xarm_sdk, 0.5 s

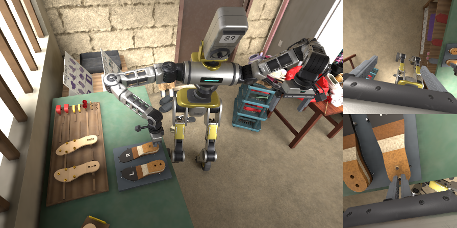R 322 -292 852, 1 1 -100, -96 -27 -1, 7. L 412 231 1230, 0 0 -100, 0 -100 0, 110. Base. Camera 983 -289 1787, -69 7 -72, 4 100 6
right.set_servo_cartesian([321.8, -292.3, 851.5, -179.2, 0.2, -74.6])
right.set_gripper_position(56)
left.set_servo_cartesian([412.1, 230.7, 1229.9, 180.0, 0.0, 0.0])
left.set_gripper_position(850)
base.move(0.0, 0.0, 0.0)

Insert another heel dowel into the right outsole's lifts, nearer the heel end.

right.set_servo_cartesian([322.1, -292.3, 848.8, -179.1, 0.2, -74.6])
right.set_gripper_position(133)
left.set_servo_cartesian([412.0, 230.7, 1229.9, 180.0, 0.0, 0.0])
